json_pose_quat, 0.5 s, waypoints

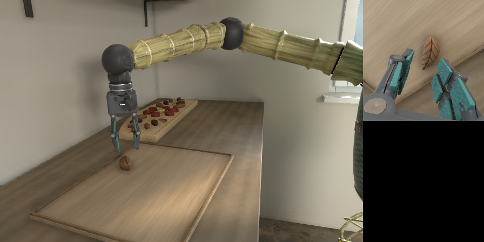R 818 86 79, -1 -1 -100, 88 47 -1, 43. Base. Camera 465 766 362, 25 -92 -29, -97 -26 -2
{"arm": {"position": [0.818, 0.086, 0.079], "rotation": [0.003, -0.514, -0.858, 0.005], "gripper": 0.043}, "base": [0.000, 0.000, 0.000]}

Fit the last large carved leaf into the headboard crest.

{"arm": {"position": [0.818, 0.109, 0.065], "rotation": [0.001, -0.496, -0.868, 0.001]}}
